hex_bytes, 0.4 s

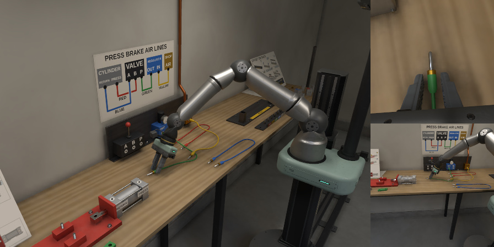R -117 728 1106, -38 86 -34, -67 0 74, 25. Camera 1598, 1 42 91, 100 -2 0

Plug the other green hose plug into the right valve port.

7E97FD827800800800FFF
